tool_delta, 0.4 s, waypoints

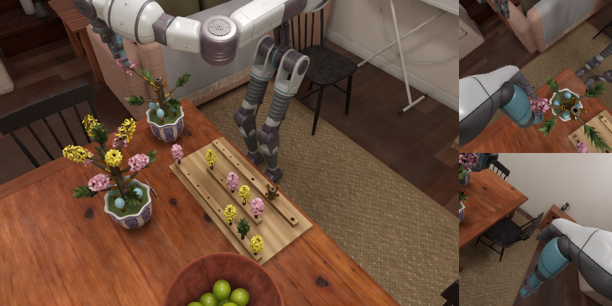R -495 752 1497, 0 100 0, -75 0 -66, 119, tips 21 -14 152, 30 130 154, 6 130 155. L -404 735 1090, 34 86 -39, 39 -50 -77, 21, tips 22 -28 153, 22 -86 155, 9 -54 84. Base. Camera 1866, -1 76 65, 100 1 0

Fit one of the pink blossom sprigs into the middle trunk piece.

R500500500 L505500511500500500485t501496499i501504499m500500500 B500500500
